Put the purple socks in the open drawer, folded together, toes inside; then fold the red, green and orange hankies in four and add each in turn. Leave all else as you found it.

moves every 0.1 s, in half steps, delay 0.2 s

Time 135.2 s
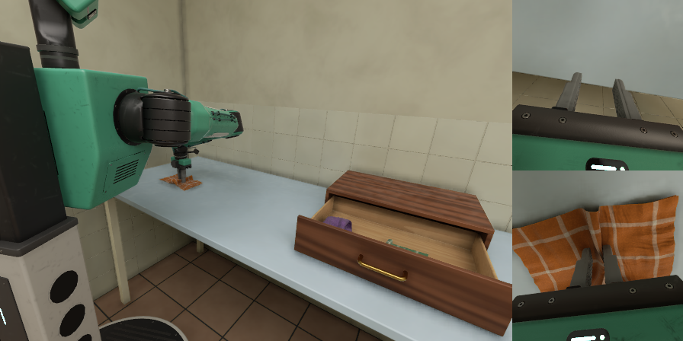C517 R408615549501600500580500440016e475529492 L355578584500600500444500417044e295515514

hold
R502510496500500500490
hold
R500510496500500500497
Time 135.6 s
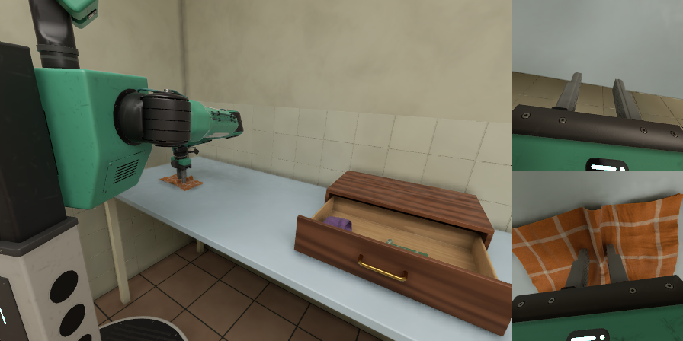C517 R408615549501600500580500440016e475529492 L355578584500600500444500417044e294515514

hold
R500510496500500500493
R500510496500500500493
R500510498500500500495
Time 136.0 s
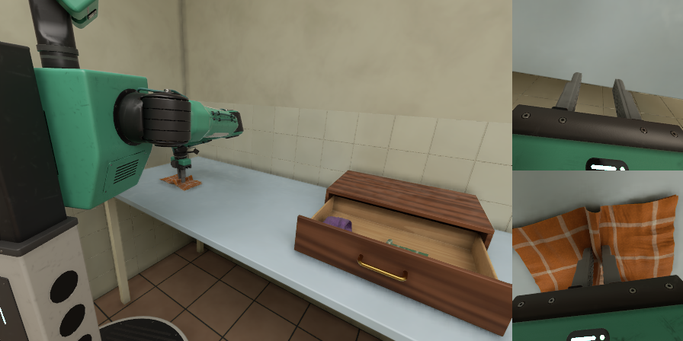C517 R408615549501600501580500440003e475529492 L355578584500600500444500417044e294515514

hold
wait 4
R500500496
R500484496
R500466498
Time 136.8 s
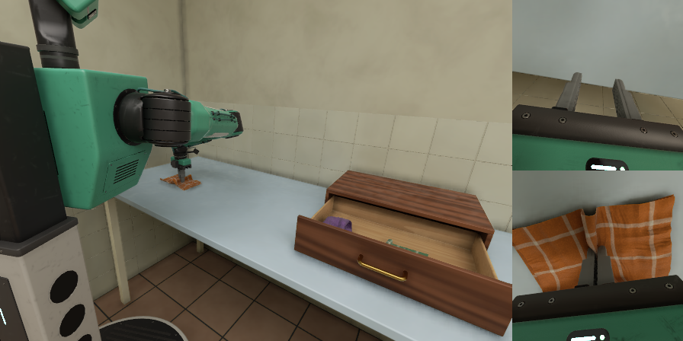C517 R408615549501600501580500440002e475529492 L355578584500600500444500417044e295515514

R500454496
R502462496
hold
hold
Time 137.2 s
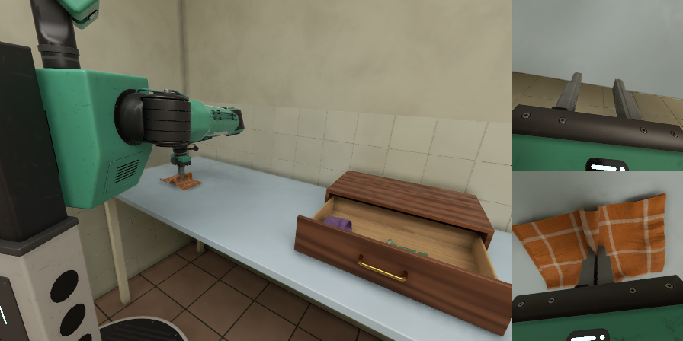C517 R408609549501600501580500440002e477525492 L355578585500600500444500417044e294514514

hold
R500498498
hold
R500488496e496494502
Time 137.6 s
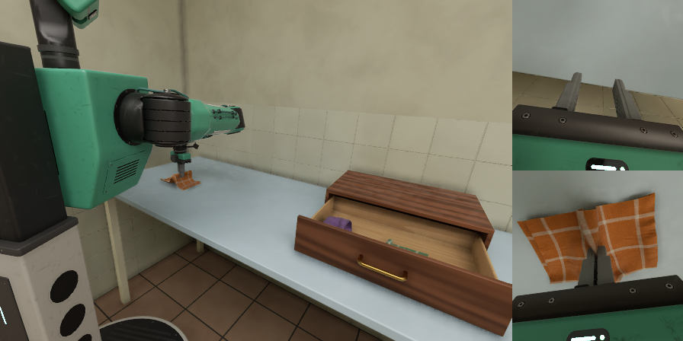C517 R408608549501600500580500440002e477525492 L355578585500600500444500417044e294514514

R502472496e502484500
R504446498e508470498
R508420498500502500500e510456498
R510398498e514448497 Le510498502
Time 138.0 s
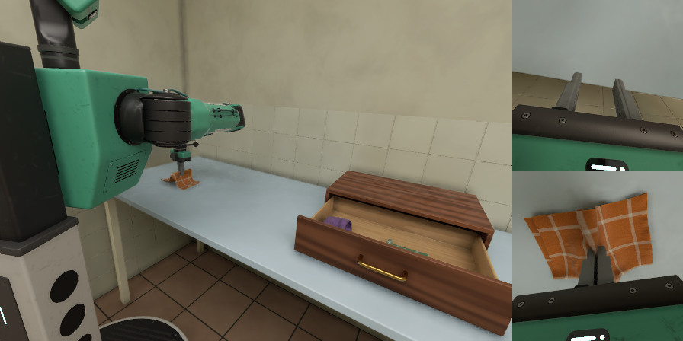C517 R408602549501600501580500440002e478521492 L355578585500600500444500417044e294515514

R512392496500504500500
R526396495498508500500
R554402496498514500500
R582420493500522500500
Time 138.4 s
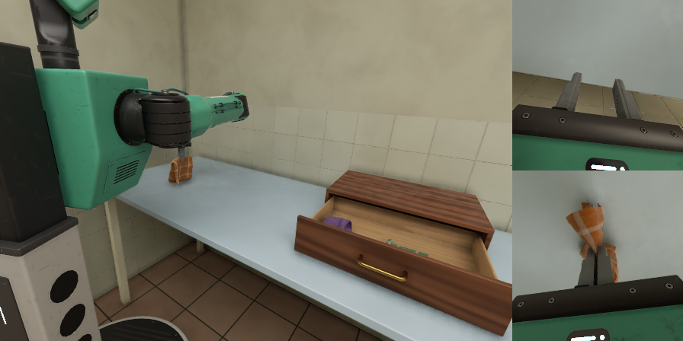C517 R412578549500600500577500436002e482509490 L355578585500600500444500417044e294514514

R606438490500530500500
R618450491500532500500
R622454491498532500500
R620456491498534500500e568480453
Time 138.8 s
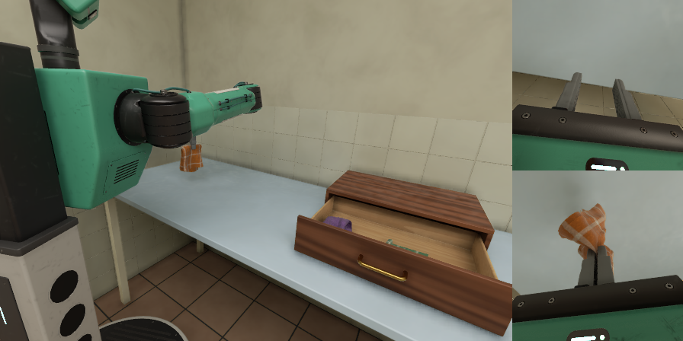C517 R431567547500600501564500423002e498502482 L355578585500600500444500417044e294514514

R618454491500534500500e564480451
R620454493500534500500e558482450
R622456493500534500500e554488450
R622462493500534500500e548490452
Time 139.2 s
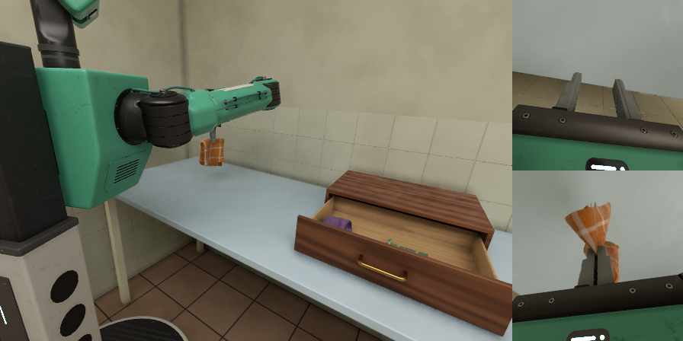C517 R456558546500600500544500410002e512498471 L355578585500600500444500417044e294514514

R622468491500534500500
R624476491500534498500
R624482493500534498500
R626488493500536500500
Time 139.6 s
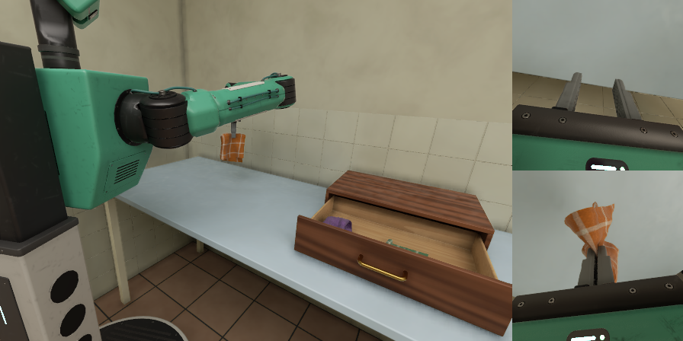C517 R486551544500600500518500402002e523497460 L355578584500600500444500417044e294514514

R626494493500536500500
R622498491500534500500e521504473
R612498491500532498500
R592496494500528498500
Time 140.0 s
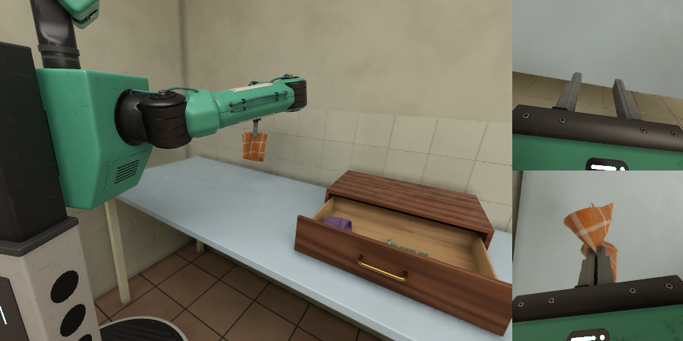C517 R512550542499600500493500400002e530498451 L356578585500600500444500417044e294514514

R566498495500520500500
R538498496500512500500
R514498497
hold
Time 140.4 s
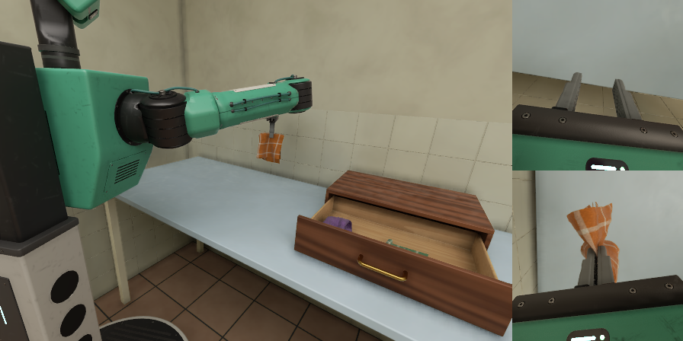C517 R525550541499600500480500402002e532499448 L356578585500600500444500417044e294514514

hold
hold
hold
hold
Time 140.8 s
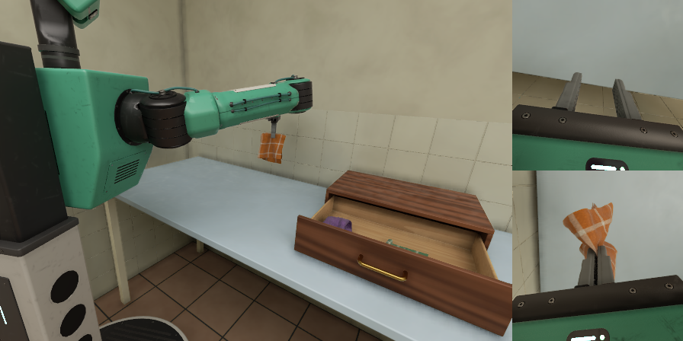C517 R525550541499600500480500402002e532499448 L356578584500600500444500417044e294514514

R494496498
hold
hold
R498498498
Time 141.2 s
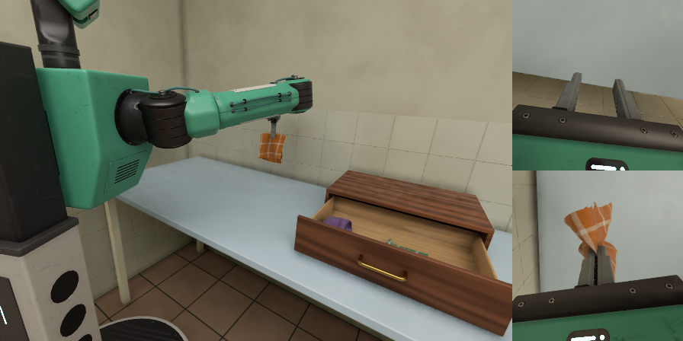C517 R524550542499600500480500402002e532499448 L356578584500600500444500417044e294514514

hold
hold
hold
B498496497
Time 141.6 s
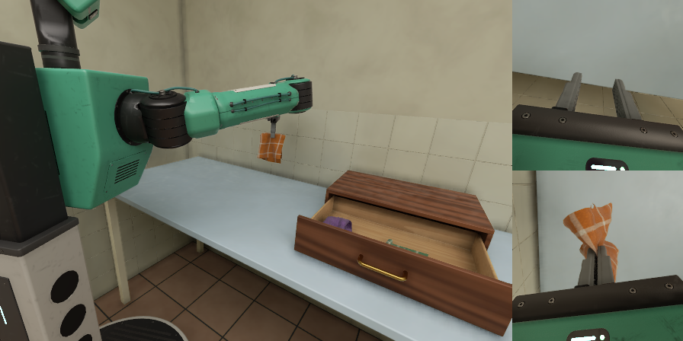C517 R524550542499600500480500402002e532499448 L356578585500600500444500417044e294514514

B494488491
B488478483
B482469474
B476461467
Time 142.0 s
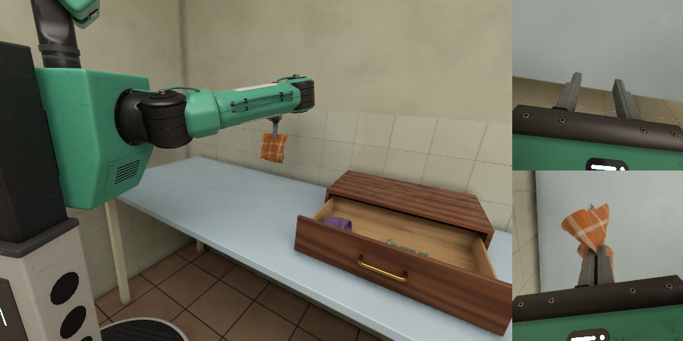C517 R531550536500600500478500402002e537499441 L363579583501600500442500419044e301514513

B472454461
B468448457
B466444453
B464442451
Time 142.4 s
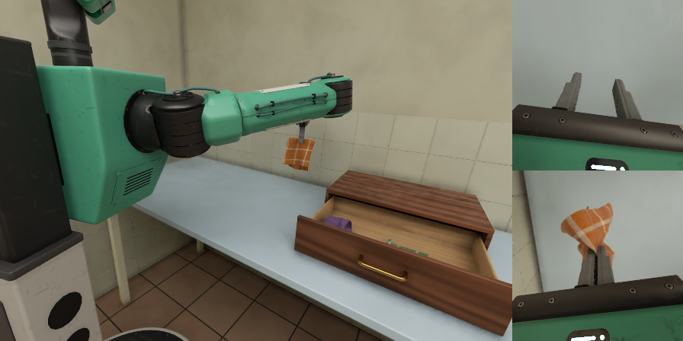C517 R562550503500600500467500406002e558499409 L401578568500600500433500425044e331514507

B464441450
B464442451
B466445453
B468449457
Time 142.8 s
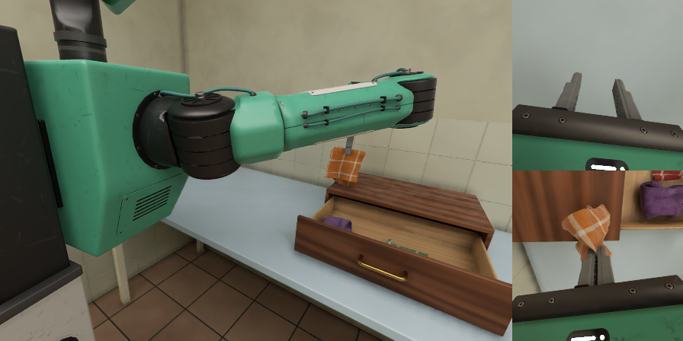C517 R598550457499600500454500411002e580499365 L447578544500600500423500436044e369514493

B472454462
B477462468
B483470474
B488479482
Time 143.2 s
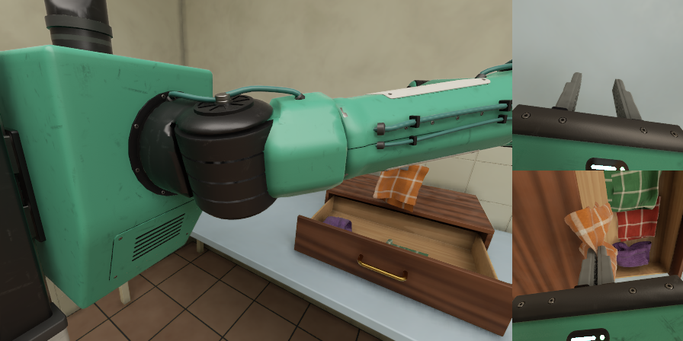C517 R621550416499600501444500417002e592499328 L481578520500600501417500445044e397514479

B494489491
hold
hold
hold
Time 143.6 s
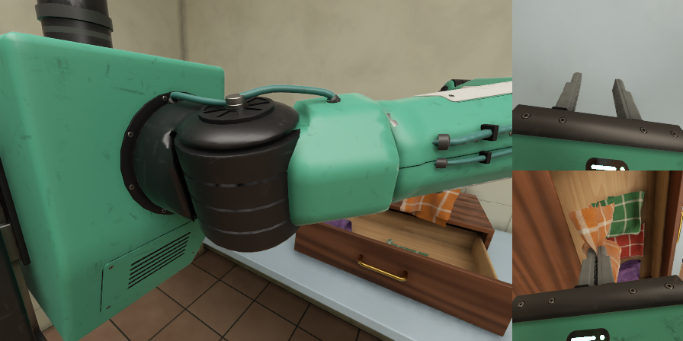C517 R626550404499600500442500419002e595499317 L490578513500600501415500448044e406514474

hold
hold
hold
hold
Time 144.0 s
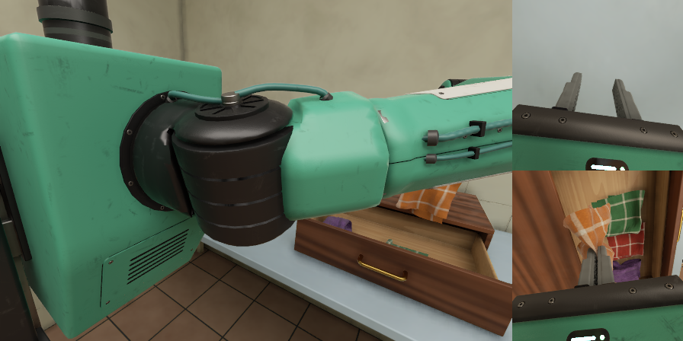C517 R626550404499600500442500419002e595499316 L490578513500600501415500448044e405514474

hold
hold
hold
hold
